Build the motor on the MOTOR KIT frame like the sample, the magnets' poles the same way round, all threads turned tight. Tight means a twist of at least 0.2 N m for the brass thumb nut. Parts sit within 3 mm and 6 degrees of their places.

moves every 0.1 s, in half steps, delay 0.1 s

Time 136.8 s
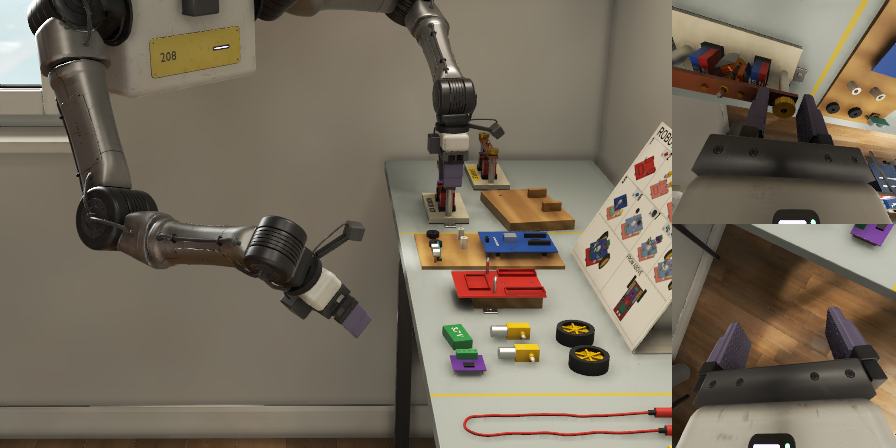C521 R501667597550574545562505422094e412639624 L556664752500600500520500402037e536578821

L500500500500392500500
L500500500500392500500
L500500500500394500500
L500500500498394500500
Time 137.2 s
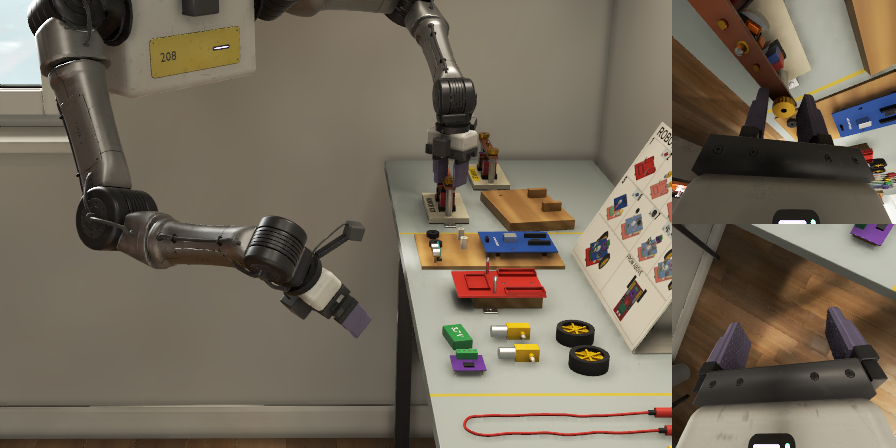C521 R501667597550574545562505422094e412639624 L556664752500600500583500445037e536578821

L500500500498392500500
L500498500500392500500
L500498500500394500500e503494497
L500500500500394500500
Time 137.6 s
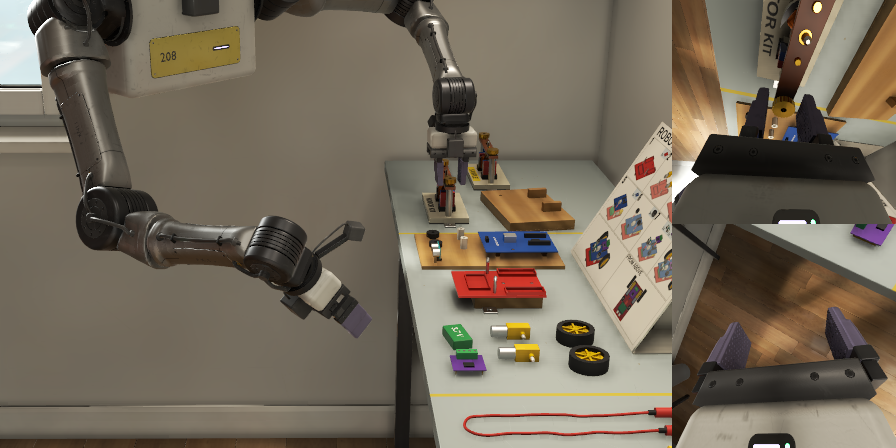C521 R501667597550574545562505422094e412639624 L556664752500600500598500520037e535579821

L502500500500392500500
L500500500500392502500
L500500500500392500500
L500500500500394500500
